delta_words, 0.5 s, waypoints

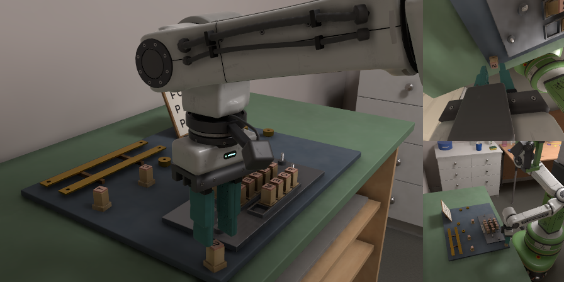R 6 313 505, 0 100 -1, 78 0 63, 28. Base. Camera 385, 0 36 93, 100 0 0

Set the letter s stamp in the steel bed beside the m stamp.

R down 24 away 2 tipaway 0 B500500500
